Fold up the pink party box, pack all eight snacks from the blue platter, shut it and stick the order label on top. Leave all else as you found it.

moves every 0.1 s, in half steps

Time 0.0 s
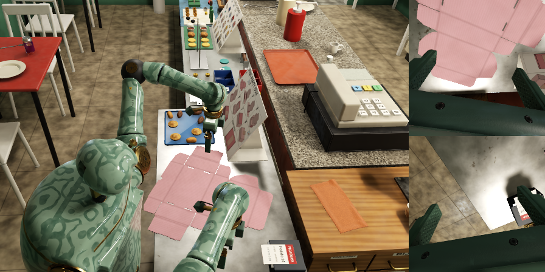C541 R526731399500600500521500598110e492683335 L518733516500600501521499598110e448669532

hold
R498492499e495488502 L498492499e498488495
R497478501e487466505 L497478501e496466489
R496460500e480446508 L496462500e494448488
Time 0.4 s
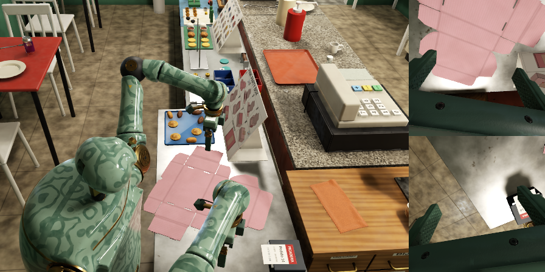C541 R526728399500600500521500598110e490680335 L518729516500600501521499598110e447666531

R496450500e478438509 L496452500e494442488
R497448501e480442510 L497448501e495446491
R500456500e484452510 L500454500e498452495
R503466499e488458507 L503466499e502456501
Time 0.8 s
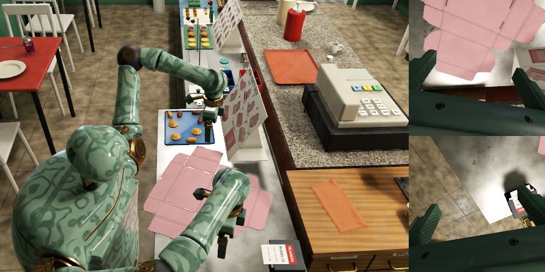C541 R525718399500600500520500598110e486668338 L517719516500600501521499598110e447654528

R503482499e494468504 L503482499e506466505
hold
hold
hold
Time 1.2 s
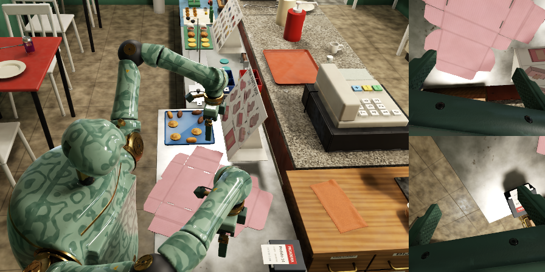C541 R526717399500600500521500598110e485664338 L518718516499600501521499598110e448649529

hold
hold
B499501501
B497504503
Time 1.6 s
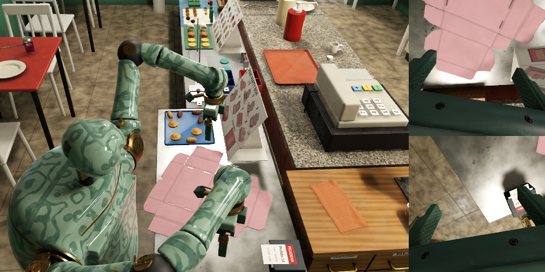C541 R525716400500600500520500598110e485664338 L517718516500600501521499598110e448649529

B495509506
B492513509
B489517512
B487521515
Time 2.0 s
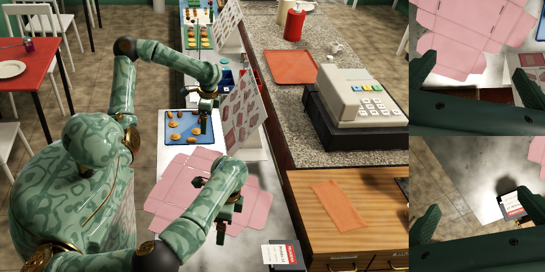C541 R523716410500600500517500598110e485664346 L512718526500600501518499598110e442649536

B484525518
B482528520
B481531522
B479533523
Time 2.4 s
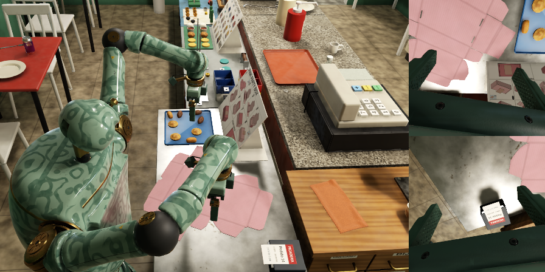C541 R518716431500600500511500599110e484664364 L499718546500600501512499599110e430649551

B477535525
B477535525
B477536526
B477537526
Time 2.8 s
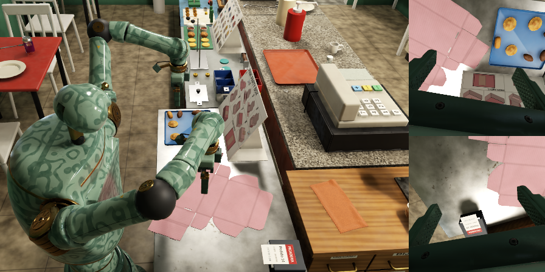C541 R511716453500600500504500600110e481664386 L484718566500600501505499600110e413649568

B477536525
B477535525
B479532523
B481530522
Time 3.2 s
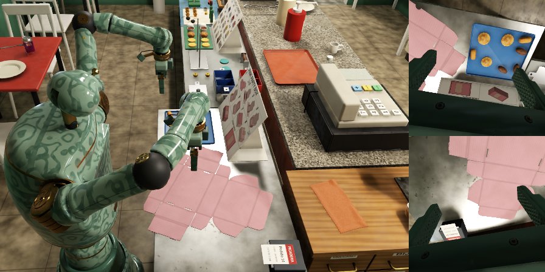C541 R500716479500600500496500600110e477664408 L464718590500600501497499600110e395649584

B483528520
B485525518
B486522515
B489517512
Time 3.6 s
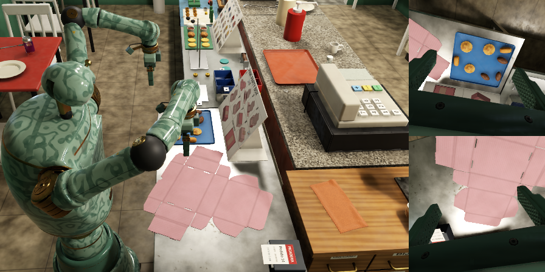C541 R493716495500600500491500600110e473664423 L451718604500600500492499600110e382649595

B492513509
B495508506
B498504503
hold
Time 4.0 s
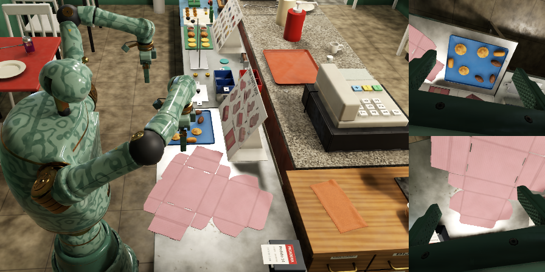C541 R491716500500600500489500599110e471664429 L447718608500600501490499599110e377649599

hold
hold
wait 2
R499500502
R496502505504500502500
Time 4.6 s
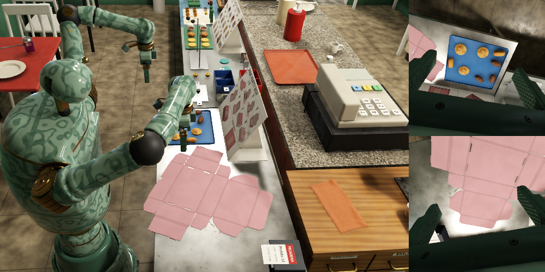C541 R491716500500600500489500599110e471664429 L447718608499600501490499599110e377649599

R492506512507500503500e503504499
R489510519510502507500e503506499
R483514527514502509500e504508500
R477516533517502510500e505510498
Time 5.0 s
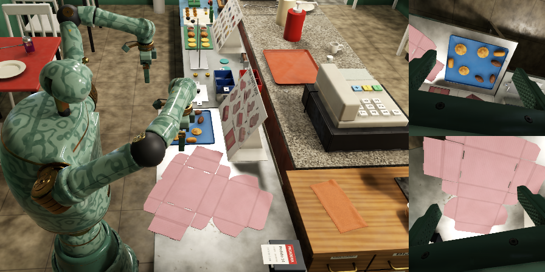C541 R488719504496600507490492599110e472665429 L447718608499600501490499599110e377649599

R471518542522506515500e507512499
R465518550526508519500e508514497
R460514556529512523500e510518498
R457510561532516526500e511522496
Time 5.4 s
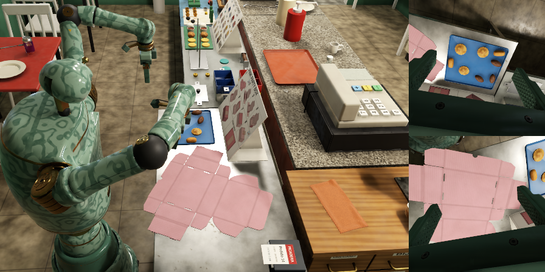C541 R482722512485596523496477597110e474668429 L447718608499600501490499599110e377649599

R454504567535520533500e512524494
R455496571536524535500e512526494
R455488574537532542500e513530495
R460480574536538549500e512530493
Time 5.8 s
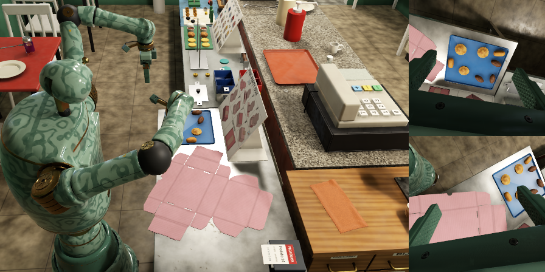C541 R471722529467578553526454585110e476673429 L447718608499600501490499599110e377650599

R472472573537544553500e513534491
R484468570535548557500e512534493
R500466564532554562500e511534496
R518470555528558567500e512538493
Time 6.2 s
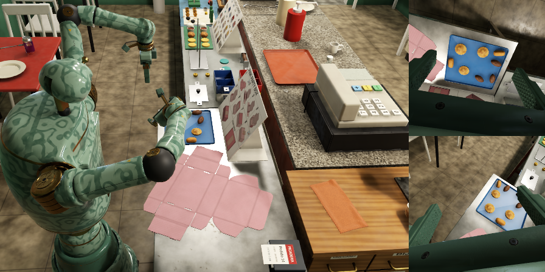C541 R467717543463551578565455561110e478680428 L447718608499600501490499599110e377649599

R536478546522562570500e512540494
R552492534518566573500e511542492
R564510520514570573500
R572532503506572574500
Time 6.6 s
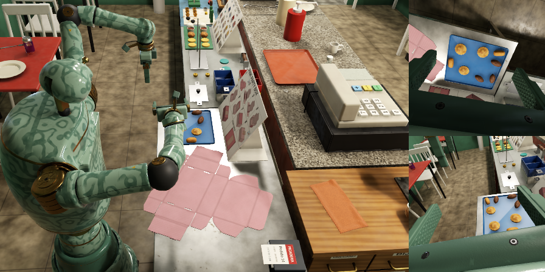C541 R477714552490522597599501510110e480688428 L447718608499600501490499599110e377649599

R575556487500572573500
R573576473496572569500e506540496
R563592457491572565500e505544498
R548606441484572561500e504538497
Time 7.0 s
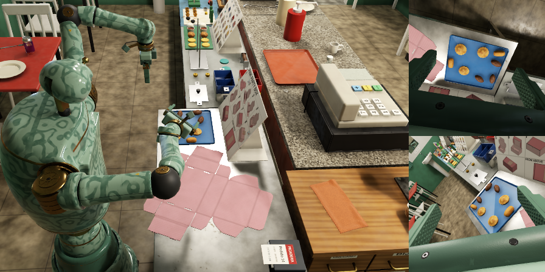C541 R493729548528530591577550460110e482696427 L447718608499600501490499599110e377649599

R532612429479568557500e502532501
R514614420475562552500e502530496
R500614411471560546500e501532498
R485606406468554538500e500528500
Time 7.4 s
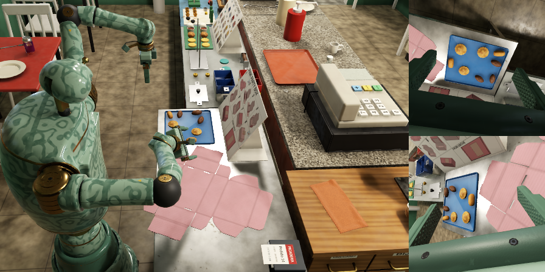C541 R497754531548560564526560424110e482704426 L447718608499600501490499599110e377649599

R474594406466548533500e499526502
R467582407466542530500e499526502
R463568411465536526500e499524502
R463556416466530519500e499520502
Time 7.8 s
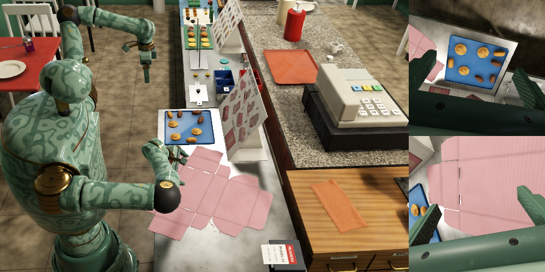C541 R492770513548580535492544411110e482709425 L447718608499600501490499599110e377650599

R461544424468526516500e498520499
R464534432472520513500e497518501
R468526442475516510500e498516499
R473520449479512507500e499512502
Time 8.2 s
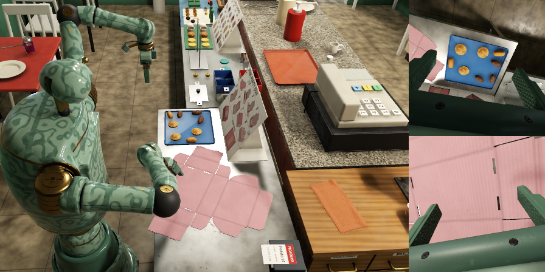C541 R484780496543590507471521407110e481714425 L447718608499600501490499599110e377649599

R479514461482508505500e499508502
R483508472487506505500e499506502
R487504481489504504500e499504502
R493502488
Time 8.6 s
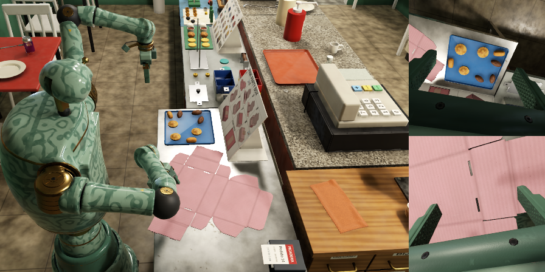C541 R481782490540592495466510406110e481715425 L447718608499600501490499599110e377649599

hold
hold
hold
R500500500
L499504502498506499500
